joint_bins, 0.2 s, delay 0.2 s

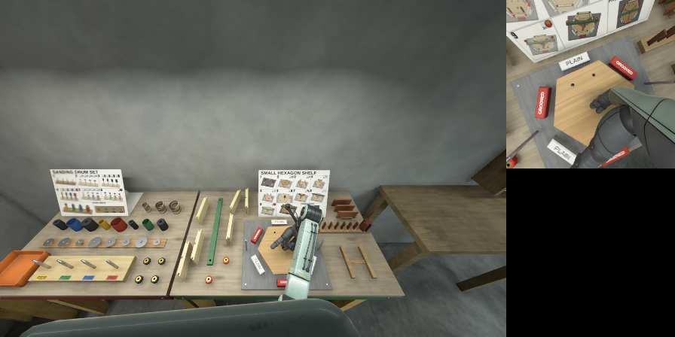R joints -64 18 87 13 -114 42, 189 433 104, -73 -31 -61, 54 30 -79, 115, tips 19 -13 147, 31 125 149, 8 124 150, -14 48 80. Torso joints 792. Base. Head 86 42. Camera 36 84 939, 5 74 -67, 100 -7 0

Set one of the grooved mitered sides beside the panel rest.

125 120 149 125 130 147 207 128 134 129 128 123 129 128 124 128 128 128 128 128 128 128 128 128 128
